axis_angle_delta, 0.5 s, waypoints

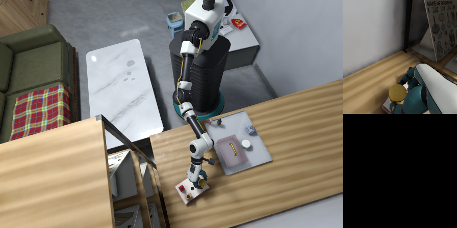R 483 -777 109, 56 -6 -83, -12 -99 -1, 23, tips 15 20 124, 15 71 125, 6 45 63, -10 42 56, -22 41 51. Base. Camera 473 -872 1141, -33 29 -90, 80 58 -10

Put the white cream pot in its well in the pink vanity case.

position: -0.1 -0.8 -2.3; rotation: -0.93 0.34 -0.09 0.6; gripper: 0.8; thumb: 0.1 1.0 -0.2; index: 0.1 -1.0 -0.2; middle: 0.0 0.0 0.0; ring: 0.0 0.0 0.0; little: 0.1 0.0 0.1
base: 0.0 0.0 0.0
